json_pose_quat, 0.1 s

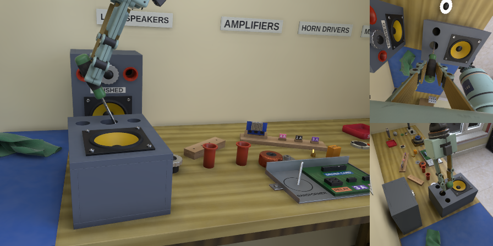R 562 -339 250, -3 38 -92, -99 -10 0, 32. Camera -162 -335 369, 91 -27 -31, -27 -96 5
{"arm": {"position": [0.562, -0.339, 0.250], "rotation": [0.132, -0.728, 0.658, 0.143], "gripper": 0.032}}

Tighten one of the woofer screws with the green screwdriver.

{"arm": {"position": [0.565, -0.365, 0.263], "rotation": [0.049, -0.739, 0.669, 0.057], "gripper": 0.030}}
